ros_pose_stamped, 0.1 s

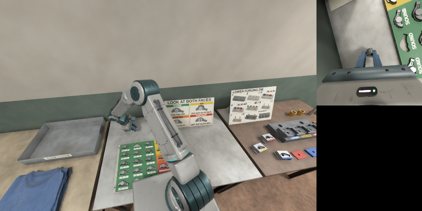R 540 180 71, 5 -46 -89, -94 27 -19, 20. Base. Camera 4 130 787, 71 -18 -68, -24 -97 0
pose: {position: {x: 0.5404, y: 0.1803, z: 0.0708}, orientation: {x: 0.567, y: -0.789, z: 0.207, w: 0.116}}
gripper: {position: 0.0199}
base: {forward: 0.0000, left: 0.0000, turn_left: 0.000}

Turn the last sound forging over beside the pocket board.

pose: {position: {x: 0.5239, y: 0.1694, z: 0.0715}, orientation: {x: 0.572, y: -0.760, z: 0.248, w: 0.185}}
gripper: {position: 0.0176}
